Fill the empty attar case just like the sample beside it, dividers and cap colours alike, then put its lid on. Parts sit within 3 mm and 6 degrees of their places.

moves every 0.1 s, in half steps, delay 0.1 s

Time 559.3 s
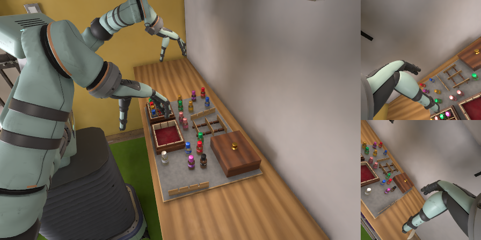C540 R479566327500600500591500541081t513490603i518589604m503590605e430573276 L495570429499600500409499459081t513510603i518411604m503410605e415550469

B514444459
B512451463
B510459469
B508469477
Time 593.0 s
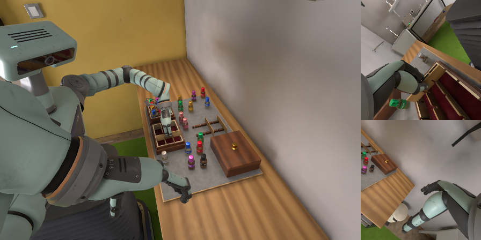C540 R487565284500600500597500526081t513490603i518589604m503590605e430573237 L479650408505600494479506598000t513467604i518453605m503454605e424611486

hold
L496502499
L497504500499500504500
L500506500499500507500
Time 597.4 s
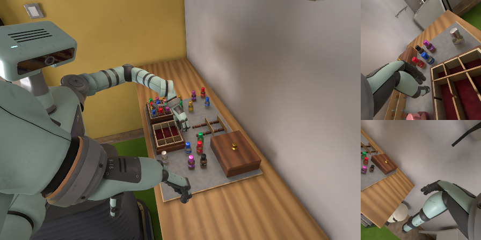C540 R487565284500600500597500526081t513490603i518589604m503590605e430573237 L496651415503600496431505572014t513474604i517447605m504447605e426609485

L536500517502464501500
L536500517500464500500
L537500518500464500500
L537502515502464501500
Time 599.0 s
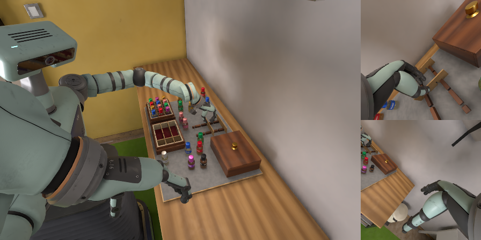C540 R487565284500600500597500526081t513490603i518589604m503590605e430573237 L529653430499600500403499476014t513474604i517447605m504447605e445608469

hold
hold
hold
L497514500
L499526502499500502500e501506496
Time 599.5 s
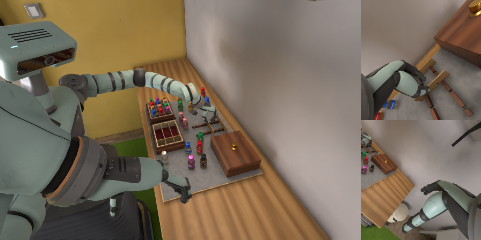C540 R487565284500600500597500526081t513490603i518589604m503590605e430573237 L529653430500600500403500475014t513474604i517447605m504447605e445608468

L499530502e501506496
L498528499
L498518499
hold
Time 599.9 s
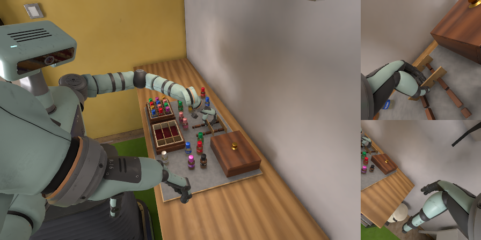C540 R487565284500600500597500526081t513490603i518589604m503590605e430573237 L529659430499600500403499475014t513474604i517447605m504447605e445610467

hold
hold
Lt500495500i500504500m499504500
hold
Li500504500m500504500
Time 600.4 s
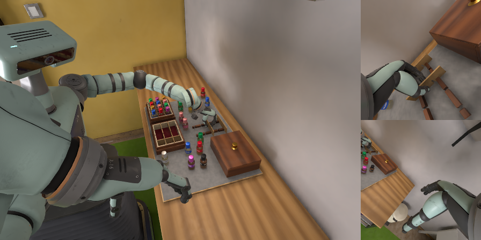C540 R487565284500600500597500526081t513490603i518589604m503590605e430573237 L529660430499600500403499475011t513472604i517449605m503449605e445611467

Lt500496500i500504500m500504500
Lt500496500i500504500m500504500
Lt500496500i500505500m500504500
Lt500495500i500505500m500505500
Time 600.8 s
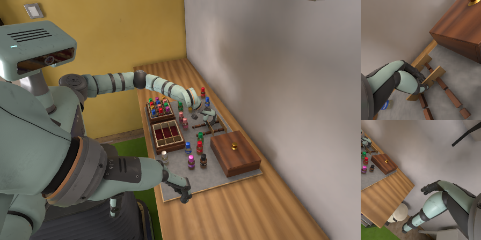C540 R487565284500600500597500526081t513490603i518589604m503590605e430573237 L529660430499600500403499475001t513468605i517453605m503454605e445611467

Lt500498499i500501499m500500499
L497490500i500500499m500499499
L493470499
L484460497500506500500
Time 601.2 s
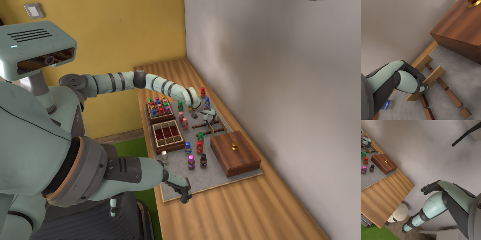C540 R487565284500600500597500526081t513490603i518589604m503590605e430573237 L529658430499600500403499475001t513467605i518454605m503453605e445610467

L475462495500520500500m500501500
L467468493500530500500
L462474492500534500500
L460480492500536500500
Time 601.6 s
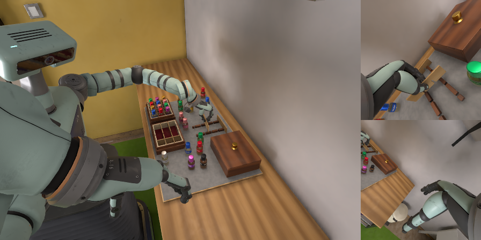C540 R487565284500600500597500526081t513490603i518589604m503590605e430573237 L523650429500600500400500491001t513467604i518454605m503453605e442606472

L458482491500536500500
L457482490499536502500
L457484490499536502500
L458486491500538500500
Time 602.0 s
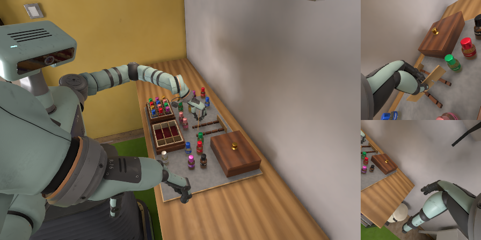C540 R487565284500600500597500526081t513490603i518589604m503590605e430573237 L514645427500600500402500519001t513467604i518454605m503454605e436604479

L458486491500538500500
L457486490499536502500
L455486491499536502500
L455486491499536502500
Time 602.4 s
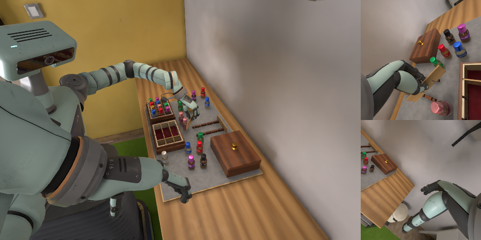C540 R487565284500600500597500526081t513490603i518589604m503590605e430573237 L505642424500600500411500545001t513467604i518454605m503454605e430603483

L457488490499536502500
L457490490500538500500
L454490490500538500500
L454492490499536502500
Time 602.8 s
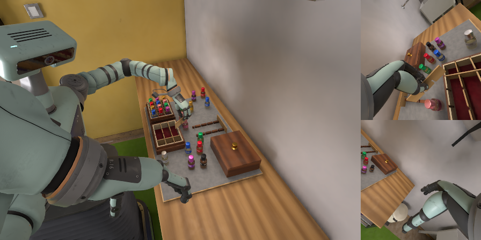C540 R487565284500600500597500526081t513490603i518589604m503590605e430573237 L496639422501600500427500569001t513467604i518454605m503454605e426602487

L455494488499536502500
L455496488500536500500
L454502490500536500500
L455508491499536502500
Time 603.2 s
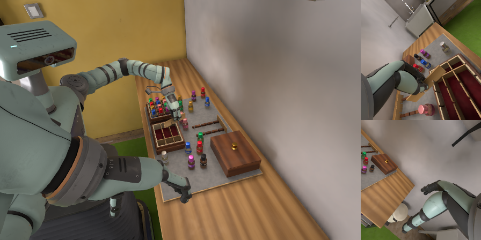C540 R487565284500600500597500526081t513490603i518589604m503590605e430573237 L486638420501600500449500586001t513467604i518454605m503454605e422602489

L458514491500536503500
L464528490502526501500
L472544492500512500500
L480540496
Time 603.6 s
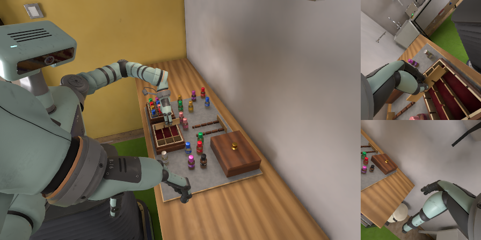C540 R487565284500600500597500526081t513490603i518589604m503590605e430573237 L478642417501600500469500595001t513467604i518454605m503454605e420604490

L490520499
hold
hold
hold
hold
